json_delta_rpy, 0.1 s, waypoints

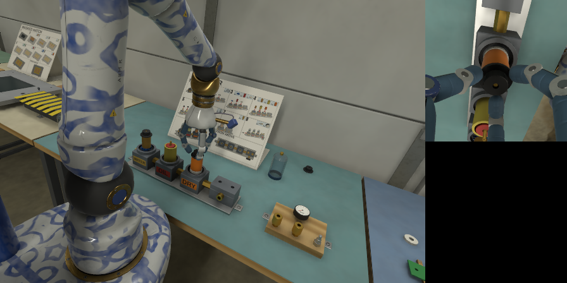R 375 -17 140, 0 0 -100, -94 34 0, 34, tips 0 -25 147, 21 12 147, -22 13 147. Base. Camera -152 -301 510, 80 36 -48, 47 -87 13

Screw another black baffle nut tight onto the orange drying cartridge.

{"arm": {"position": {"x": 0.6, "y": 0.6, "z": 0.2}, "rotation": {"roll": -0.1, "pitch": -0.2, "yaw": -0.7}, "grip": 0.19, "thumb": {"thumb_x": 0.0, "thumb_y": 5.0, "thumb_z": 0.0}, "index": {"index_x": -5.0, "index_y": -3.0, "index_z": 0.0}, "middle": {"middle_x": 4.0, "middle_y": -3.0, "middle_z": 0.0}}, "base": {"forward": 0.0, "left": -0.2, "turn_left": 0.0}}
